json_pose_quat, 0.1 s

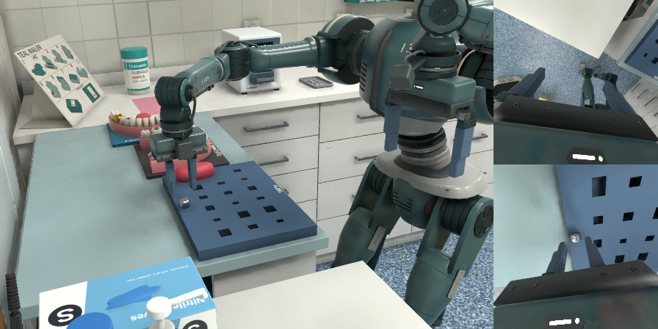R 591 -126 77, 0 0 -100, -100 9 0, 35. L 391 329 251, 0 0 -100, 0 -100 0, 110. Base. Camera 953 765 530, -47 -79 -40, -85 52 -3
{"right": {"position": [0.591, -0.126, 0.077], "rotation": [0.002, -0.673, 0.740, 0.001], "gripper": 0.035}, "left": {"position": [0.391, 0.329, 0.251], "rotation": [0.000, 1.000, 0.001, 0.000], "gripper": 0.110}, "base": [0.000, 0.000, 0.000]}

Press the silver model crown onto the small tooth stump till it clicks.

{"right": {"position": [0.591, -0.124, 0.056], "rotation": [0.002, -0.685, 0.728, 0.002]}}
